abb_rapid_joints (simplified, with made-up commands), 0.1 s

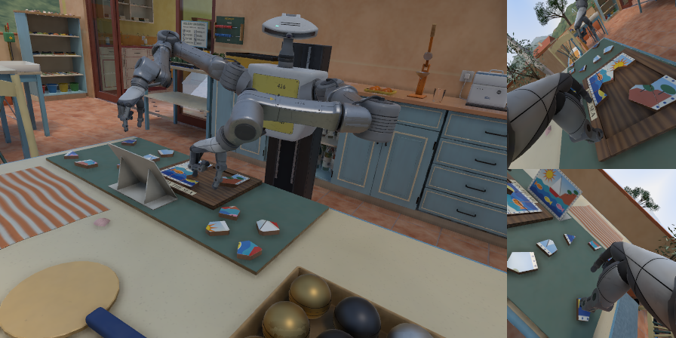R joints 97 104 -109 139 59 -41 57, 527 -363 98, 2 1 -100, 97 24 2, 40, tips 12 12 134, 16 89 136, 7 47 80, -11 43 71. L joints 74 59 -64 100 117 -56 -41, 642 124 74, 1 -13 -99, -3 99 -13, 41, tips 12 -12 134, 16 -90 136, 7 -47 80, -11 -43 71. Torso joints 529. Base. Camera 1250 690 444, -77 -52 -37, -58 81 8
T_ROB_R: MoveAbsJ [96.7,103.6,-108.8,138.6,58.6,-40.6,56.8], v10, fine, tool0;
T_ROB_R: g_MoveTo 39.6;
T_ROB_R: Set_thumb [12.3,12.3,133.9];
T_ROB_R: Set_index [16.3,88.8,135.8];
T_ROB_R: Set_middle [7.1,47.4,79.7];
T_ROB_R: Set_ring [-10.6,43.4,71.2];
T_ROB_L: MoveAbsJ [74.3,59.4,-63.8,99.9,117.4,-56.3,-40.8], v10, fine, tool0;
T_ROB_L: g_MoveTo 40.6;
T_ROB_L: Set_thumb [12.2,-11.7,134.0];
T_ROB_L: Set_index [16.2,-90.1,135.7];
T_ROB_L: Set_middle [6.8,-47.0,80.0];
T_ROB_L: Set_ring [-10.5,-43.3,71.2];
Set_torso [528.8];
Set_base [0.0,0.0,0.0];

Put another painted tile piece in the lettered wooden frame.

T_ROB_R: MoveAbsJ [94.0,107.4,-110.9,137.5,56.8,-36.8,53.5], v300, fine, tool0;
T_ROB_R: g_MoveTo 39.8;
T_ROB_R: Set_thumb [12.4,12.0,133.9];
T_ROB_R: Set_index [15.6,88.5,135.8];
T_ROB_R: Set_middle [7.1,47.5,79.5];
T_ROB_R: Set_ring [-10.6,43.4,71.3];
T_ROB_L: MoveAbsJ [74.0,61.3,-63.3,91.5,120.9,-61.3,-47.7], v400, fine, tool0;
T_ROB_L: g_MoveTo 40.7;
T_ROB_L: Set_thumb [12.5,-11.3,134.1];
T_ROB_L: Set_index [16.2,-90.2,135.7];
T_ROB_L: Set_middle [6.8,-47.0,80.1];
T_ROB_L: Set_ring [-10.6,-43.4,71.1];
Set_torso [527.4];
